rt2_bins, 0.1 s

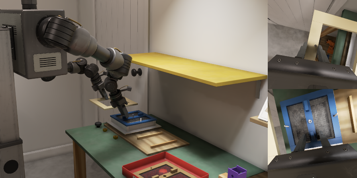R 572 38 856, 41 -5 -91, -10 -100 1, 44. L 643 364 877, 44 -4 -90, -11 -99 -1, 36. Base. Camera -462 -1445 1456, 58 78 -24, 80 -60 0

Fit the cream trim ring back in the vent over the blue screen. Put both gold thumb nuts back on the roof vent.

0 125 127 132 128 127 133 153 127 121 128 128 128 128 254 128 128 128
